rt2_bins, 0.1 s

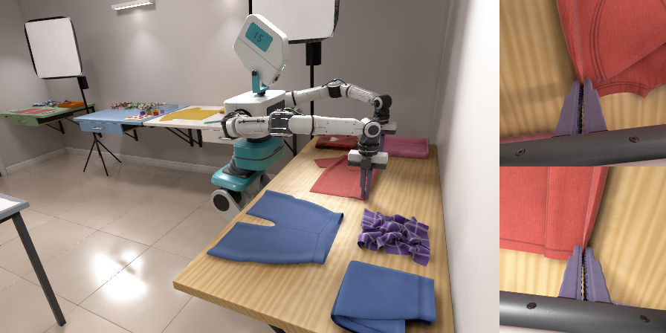R 597 -228 802, 0 0 -100, 100 2 0, 4. L 590 165 808, 1 0 -100, -100 -2 -1, 4. Base. Camera 755 -1311 1369, -47 79 -38, 87 48 -8

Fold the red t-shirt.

0 128 128 128 128 128 128 183 128 128 128 128 128 128 183 128 128 128
